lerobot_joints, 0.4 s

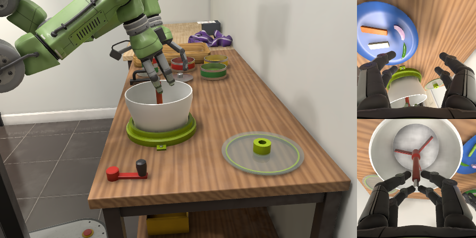R joints -14 -36 63 93 130 126 60, 448 -130 136, 33 -1 -94, 4 100 0, 19, tips 18 -18 146, 18 17 146, -18 10 145, -18 -10 145. L joints -6 -8 43 80 153 126 -48, 521 76 98, 18 -31 -93, 94 -22 26, 91, tips 18 56 147, 18 -51 147, -18 -52 147, -18 52 147. Torso joints 737. Base. Camera 264 -887 410, 25 86 -44, 95 -30 -5
{"right_j1.pos": -14.0, "right_j2.pos": -36.1, "right_j3.pos": 62.6, "right_j4.pos": 93.4, "right_j5.pos": 130.1, "right_j6.pos": 125.9, "right_j7.pos": 60.0, "right_grip.pos": 15, "right_thumb_x.pos": 18.4, "right_thumb_y.pos": -18.3, "right_thumb_z.pos": 146.5, "right_index_x.pos": 18.4, "right_index_y.pos": 16.9, "right_index_z.pos": 146.5, "right_middle_x.pos": -18.4, "right_middle_y.pos": 10.2, "right_middle_z.pos": 145.2, "right_ring_x.pos": -18.4, "right_ring_y.pos": -10.2, "right_ring_z.pos": 145.2, "left_j1.pos": -6.4, "left_j2.pos": -7.8, "left_j3.pos": 42.6, "left_j4.pos": 79.8, "left_j5.pos": 152.6, "left_j6.pos": 125.8, "left_j7.pos": -47.9, "left_grip.pos": 72, "left_thumb_x.pos": 18.2, "left_thumb_y.pos": 55.8, "left_thumb_z.pos": 146.9, "left_index_x.pos": 18.4, "left_index_y.pos": -51.4, "left_index_z.pos": 146.9, "left_middle_x.pos": -18.4, "left_middle_y.pos": -52.2, "left_middle_z.pos": 147.1, "left_ring_x.pos": -18.4, "left_ring_y.pos": 51.7, "left_ring_z.pos": 146.9, "t1.pos": 736.7, "forward.pos": 0.0, "left.pos": 0.0, "turn_left.pos": 0.0}

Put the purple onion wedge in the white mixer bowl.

{"right_j1.pos": -13.8, "right_j2.pos": -37.0, "right_j3.pos": 68.2, "right_j4.pos": 92.4, "right_j5.pos": 126.2, "right_j6.pos": 132.0, "right_j7.pos": 55.6, "right_grip.pos": 36, "right_thumb_x.pos": 18.4, "right_thumb_y.pos": -31.3, "right_thumb_z.pos": 146.5, "right_index_x.pos": 18.4, "right_index_y.pos": 30.6, "right_index_z.pos": 146.5, "right_middle_x.pos": -18.4, "right_middle_y.pos": 30.2, "right_middle_z.pos": 146.2, "right_ring_x.pos": -18.4, "right_ring_y.pos": -30.2, "right_ring_z.pos": 146.2, "left_j1.pos": -3.5, "left_j2.pos": -6.8, "left_j3.pos": 37.6, "left_j4.pos": 81.3, "left_j5.pos": 153.3, "left_j6.pos": 123.6, "left_j7.pos": -14.8, "left_grip.pos": 49, "left_thumb_x.pos": 18.2, "left_thumb_y.pos": 43.0, "left_thumb_z.pos": 145.9, "left_index_x.pos": 18.4, "left_index_y.pos": -32.4, "left_index_z.pos": 131.0, "left_middle_x.pos": -18.4, "left_middle_y.pos": -33.7, "left_middle_z.pos": 133.3, "left_ring_x.pos": -18.4, "left_ring_y.pos": 32.7, "left_ring_z.pos": 131.0, "t1.pos": 736.8, "forward.pos": 0.0, "left.pos": 0.0, "turn_left.pos": 0.0}
